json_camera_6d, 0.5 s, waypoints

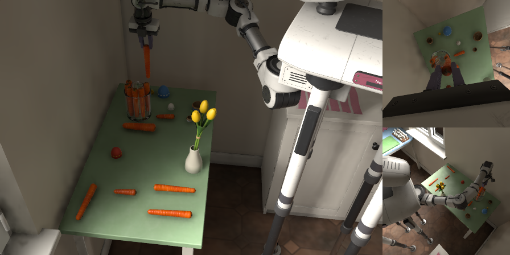R -181 -335 1575, 1 60 80, 98 15 -13, 24. Base. Camera 1161, 3 -75 -67
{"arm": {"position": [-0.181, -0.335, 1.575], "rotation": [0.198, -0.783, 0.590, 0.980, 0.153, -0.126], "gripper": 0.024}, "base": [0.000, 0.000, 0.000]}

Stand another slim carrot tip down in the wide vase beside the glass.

{"arm": {"position": [-0.206, -0.324, 1.621], "rotation": [0.198, -0.786, 0.586, 0.980, 0.157, -0.121], "gripper": 0.019}, "base": [0.000, 0.000, 0.000]}
